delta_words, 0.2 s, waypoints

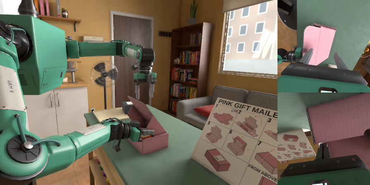R 59 334 695, 86 24 45, -46 -2 89, 2. L 32 190 818, 0 100 0, 87 0 50, 74. Base. Camera 436, 0 21 98, 100 -1 0

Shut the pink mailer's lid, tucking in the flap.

R down 2 tipleft 1 close 2 L left 10 down 7 near 6 B500500500
